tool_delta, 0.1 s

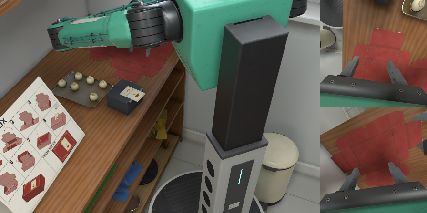R -52 983 1620, -13 99 7, -58 -2 -81, 75. L -99 1057 1471, -2 100 -1, -92 -1 38, 72. Base. Camera 1999, 0 69 72, 100 1 0

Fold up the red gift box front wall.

R471478539499496488500 L455470514500499500500 B500500500
